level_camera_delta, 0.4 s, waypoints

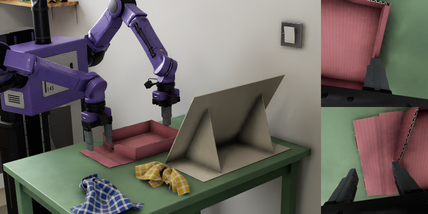R -229 631 1702, 4 100 3, 74 -5 67, 69. L 6 615 1879, 0 100 0, 79 0 61, 0. Base. Camera 685, -1 28 96, 100 3 0

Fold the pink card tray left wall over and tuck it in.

R501527500500500500500 L500500500500500500500 B500500500
